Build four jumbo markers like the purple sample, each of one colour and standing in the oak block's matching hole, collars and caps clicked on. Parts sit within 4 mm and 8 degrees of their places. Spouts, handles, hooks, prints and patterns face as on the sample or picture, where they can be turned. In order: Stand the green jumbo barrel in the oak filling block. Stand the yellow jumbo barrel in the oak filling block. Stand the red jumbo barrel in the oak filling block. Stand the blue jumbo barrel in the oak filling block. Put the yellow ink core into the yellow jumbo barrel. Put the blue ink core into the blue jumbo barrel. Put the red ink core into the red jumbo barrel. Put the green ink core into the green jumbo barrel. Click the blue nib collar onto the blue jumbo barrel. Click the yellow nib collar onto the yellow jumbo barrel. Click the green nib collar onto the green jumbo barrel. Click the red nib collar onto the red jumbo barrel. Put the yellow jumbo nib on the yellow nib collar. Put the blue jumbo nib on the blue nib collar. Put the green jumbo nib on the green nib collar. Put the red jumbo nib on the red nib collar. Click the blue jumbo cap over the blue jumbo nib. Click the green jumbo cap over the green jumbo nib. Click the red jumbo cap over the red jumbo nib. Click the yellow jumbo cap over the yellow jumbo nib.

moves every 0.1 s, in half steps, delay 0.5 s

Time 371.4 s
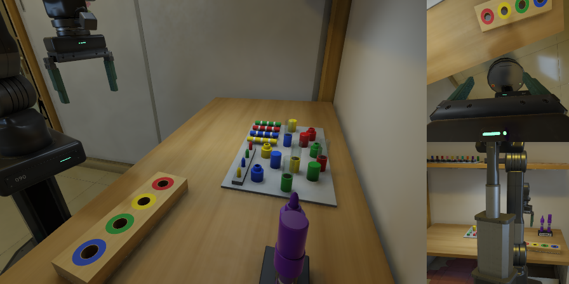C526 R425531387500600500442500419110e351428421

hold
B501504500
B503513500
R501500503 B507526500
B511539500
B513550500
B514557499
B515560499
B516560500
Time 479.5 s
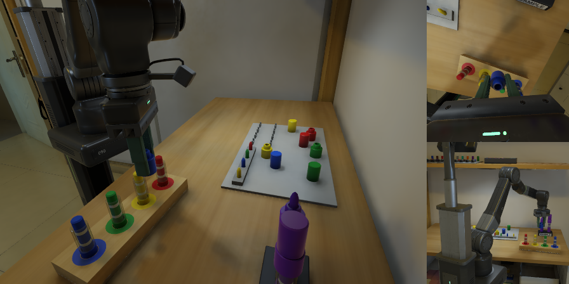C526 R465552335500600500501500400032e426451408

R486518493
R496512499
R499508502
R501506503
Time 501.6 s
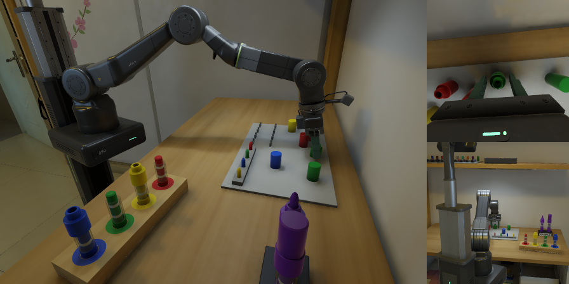C526 R573587403520598493467500406050e481495441

hold
hold
hold
hold
hold
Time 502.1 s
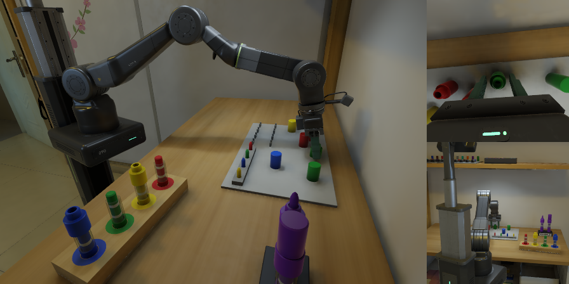C526 R573587404520598493467500406040e481495441

R494480498
R486458493
R463442480
R438440466
R420444456
R412452450
R408460449
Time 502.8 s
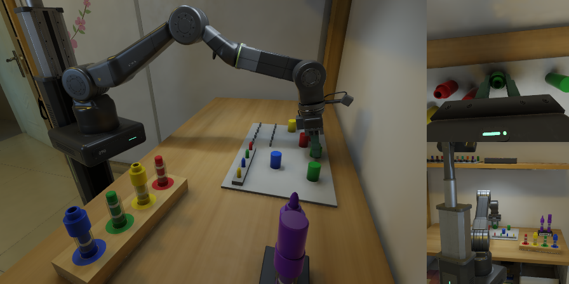C526 R573586403520598493467500406032e481494441

R406464448
R406466448
R406468448
R404472448
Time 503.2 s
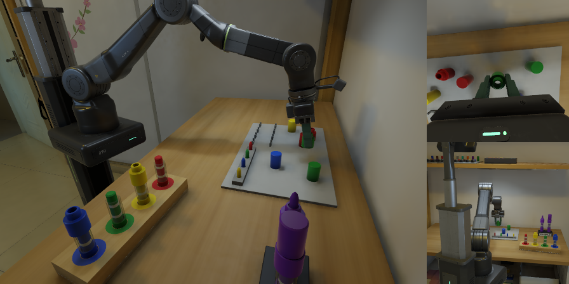C526 R561574397520598493467500406032e473479438

R404474448
R404476448
R404476448
R402478447
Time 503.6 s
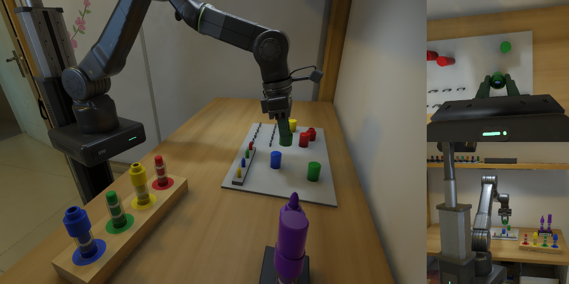C526 R542567386520598493467500406032e460465433

R404480448
R404482448
R404482448
R404484448
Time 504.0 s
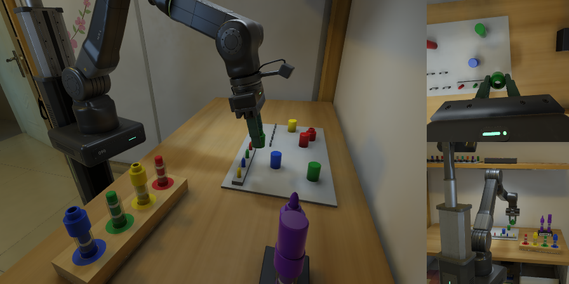C526 R521561374520598493467500406032e448455428

R404486448
R402486447
R402488447
R404492448
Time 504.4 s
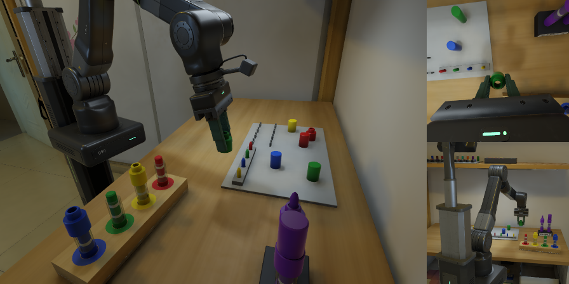C526 R501557363520598493467500406032e436449424

R404494448
R405498450499500502500
R413504453
R438514466
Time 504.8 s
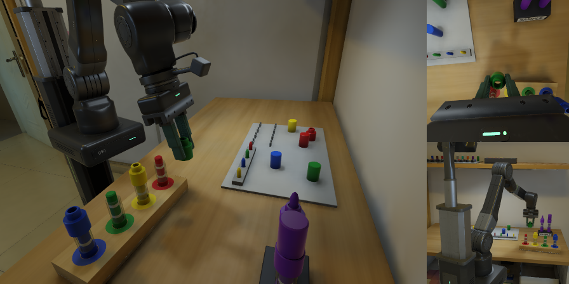C526 R480554351520598493467500406032e426445420

R462518482
R483516494
R494512500
R499508502
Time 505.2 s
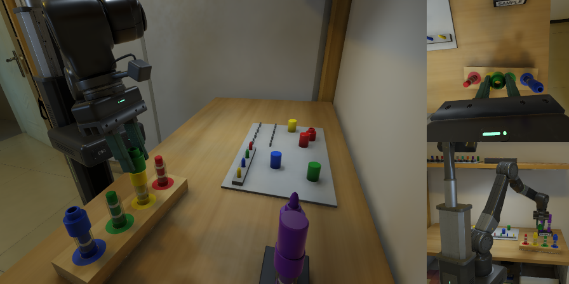C526 R460553339520598493467500406032e417444414

R499504502
R499502502
R499502502
hold
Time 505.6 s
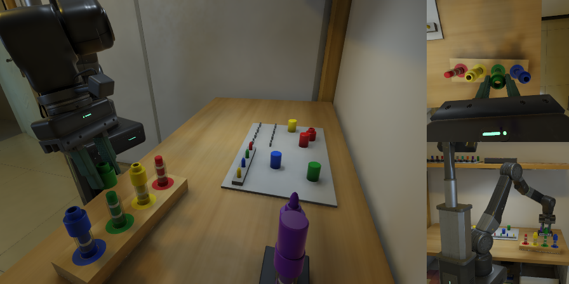C526 R450556334520598493467500406032e414445410

hold
hold
hold
hold
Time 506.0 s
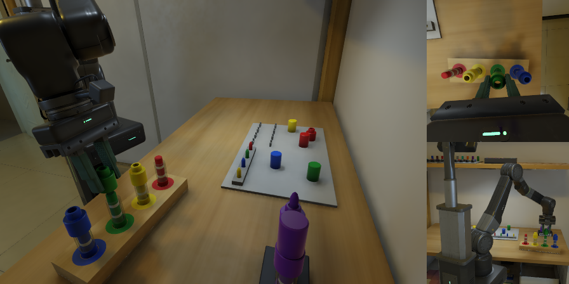C526 R450558334520598493467500406032e414446409

R502498505
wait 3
R499508504
R499518504
R499524504
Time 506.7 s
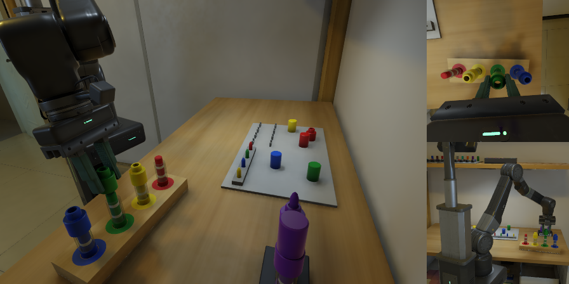C526 R450558334520598493467500406032e415446409

R499524502
R499520504
R499512502
R499506502
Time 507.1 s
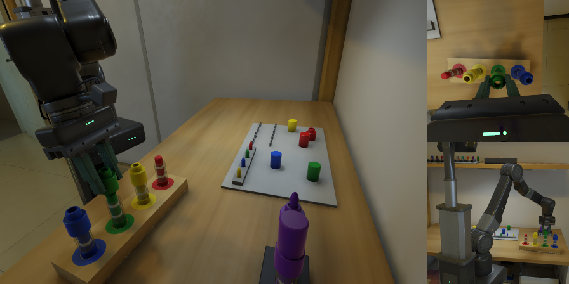C526 R450560335520598493467500406032e415446409

R499504502
hold
hold
hold
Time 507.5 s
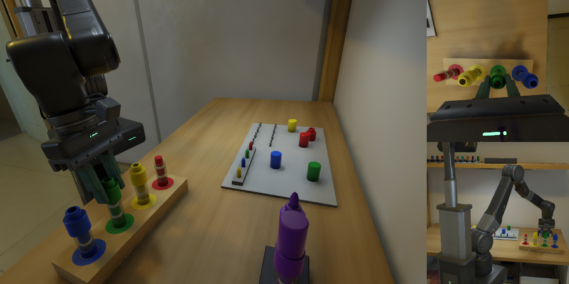C526 R450565335520598493467500406032e416448407

R501504503
R501512503
R499514502
R499516502
R501522503
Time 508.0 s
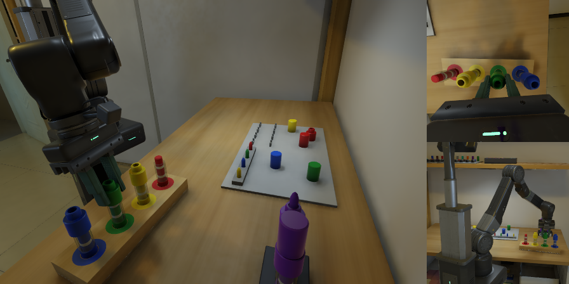C526 R450566334520598493467500406032e416448406

R500528504
R501528503
hold
hold
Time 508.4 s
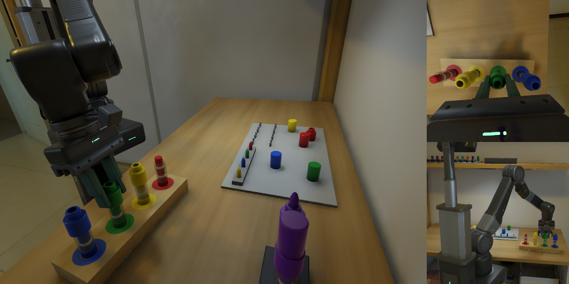C526 R450567334520598493467500406032e417449406

R500512504
R499500504502500501513
R499498502
hold
hold
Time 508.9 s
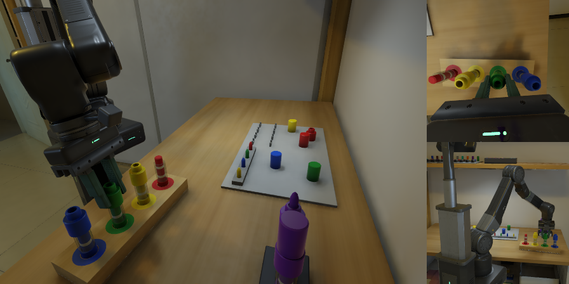C526 R450567334520598492467500406032e417449405

hold
hold
R499478504
R500456504500500500505
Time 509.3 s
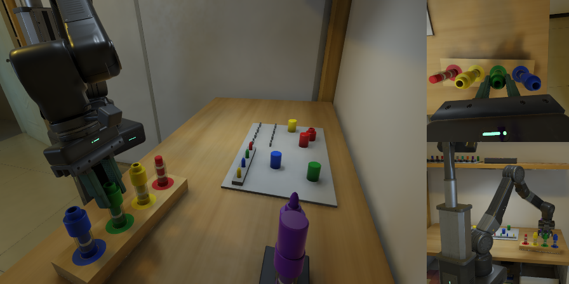C526 R450567334520598493467500406033e417449406

R504438506
R515436512500498500500
R540444532499496497500
R564460551499494497500
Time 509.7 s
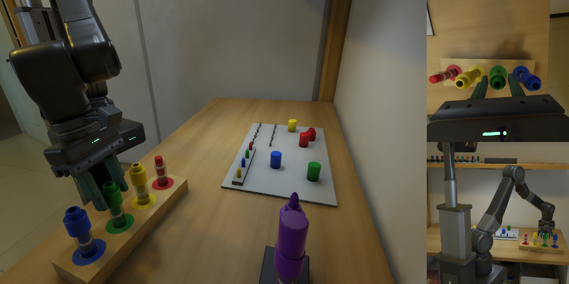C526 R450567334520598494467500406045e417449406

R580476566501492498500
R587486570501492498500
R589494571499492497500
R589500571499490497500
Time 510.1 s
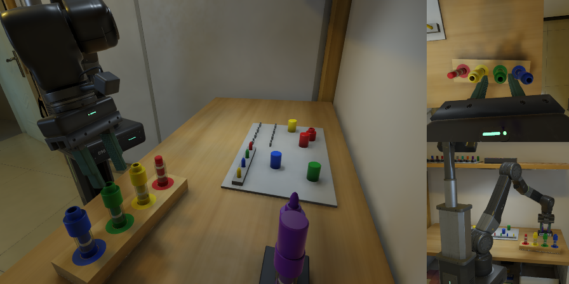C526 R453554336520598493468500405048e414445411

R587502570501490496500
R587504570501488496500
R587506570500488496500
R589508571500488496500
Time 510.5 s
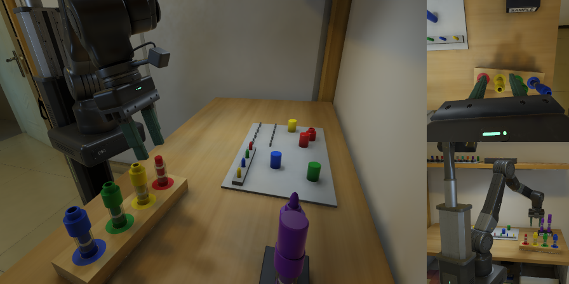C526 R470550350522597494473500404050e418442420

R590508569500488496500
R588510569500488496500
R587512570500488496500
R587512570500486496500
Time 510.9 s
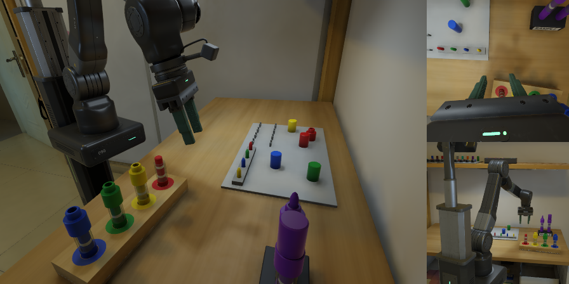C526 R489551365524597496481501402050e425442426

R588512569500486496500
R586514568501488496500
R586516568501488496500
R586516568500488496500
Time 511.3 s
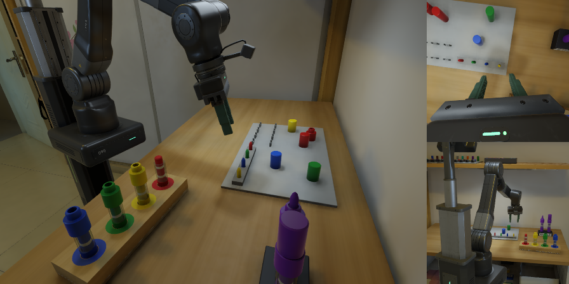C526 R509553380527596498490501401050e434444432

R586518568500488496500
R586520568500488496500
R586522568500488496500
R586522568500490496500
